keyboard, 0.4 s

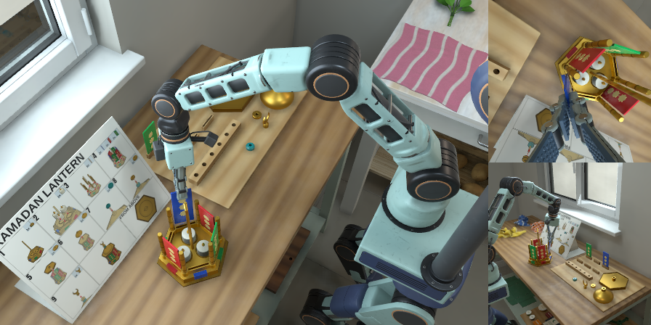R -147 1071 686, 0 98 -19, 32 -18 -93, 3. Base. Camera 1242, 1 81 59, 100 -1 0

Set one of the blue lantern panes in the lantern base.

> d1 f12 s3 x2
